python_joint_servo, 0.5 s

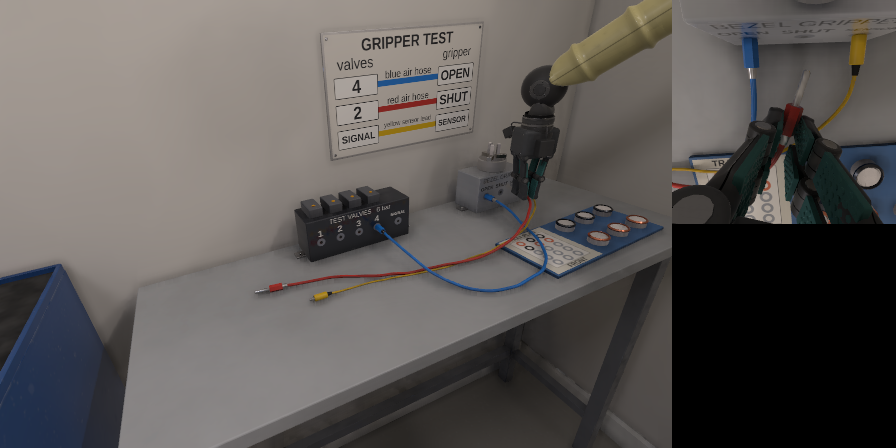R joints 164 35 -8 110 -39 -53 46, 624 -507 967, 1 1 -100, -65 -76 -1, 13. Torso joints 517. Base. Camera 378 364 1311, 65 -62 -45, -71 -70 -8
arm.servo_j([2.865, 0.611, -0.148, 1.913, -0.674, -0.927, 0.804])
arm.gripper.move(0.013)
torso.move(0.517)
base.move(0.000, 0.000, 0.000)

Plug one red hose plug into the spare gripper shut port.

arm.servo_j([2.879, 0.714, -0.149, 1.920, -0.800, -0.947, 0.534])
arm.gripper.move(0.000)
